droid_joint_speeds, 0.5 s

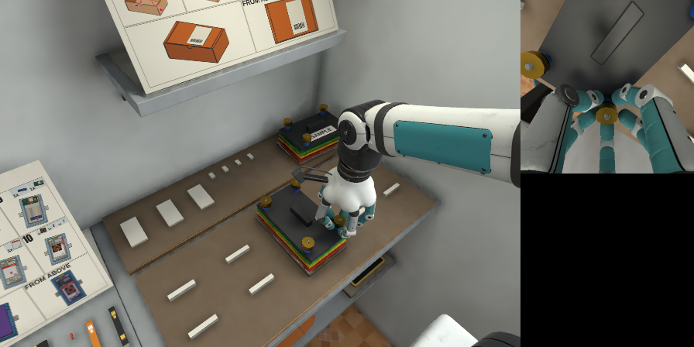R joints 11 -10 128 0 63 94, 407 -66 103, 0 0 -100, -25 -97 0, 28, tips 0 -21 147, 22 -7 147, 13 18 146, -13 18 147, -22 -7 146. Torso joints 534. Base. Camera 186 309 648, 57 -42 -70, -60 -80 -1

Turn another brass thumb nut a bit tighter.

[0.00, 0.00, 0.00, 0.00, 0.00, 0.02, 0.95, 0.000, 0.004, -0.002, -0.012, 0.004, -0.002, -0.003, -0.008, -0.002, 0.007, -0.010, -0.002, 0.011, 0.002, -0.002, 0.000, 0.000, 0.000, 0.000]
